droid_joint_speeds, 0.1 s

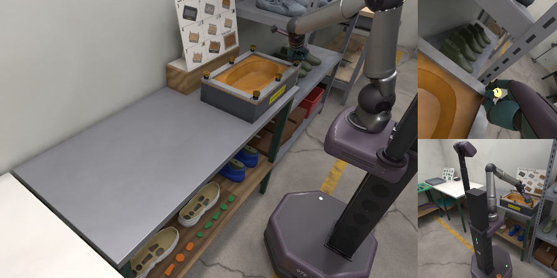R joints -35 20 -52 111 -27 49 92, 444 -173 950, 0 0 -100, 1 -100 0, 0, tips 33 78 95, 31 108 122, 5 40 64, -10 38 58, -22 38 54. Torso joints 600. Base. Camera 58 1066 1509, 42 -64 -64, -81 -59 7

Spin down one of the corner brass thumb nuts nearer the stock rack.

[-0.12, -0.20, -0.13, 0.20, -0.18, -0.03, 0.08, 1.00, 0.000, 0.000, 0.000, 0.000, 0.000, 0.000, 0.000, 0.000, 0.000, 0.000, 0.000, 0.000, 0.000, 0.000, 0.000, 0.000, 0.000, 0.000, 0.00]
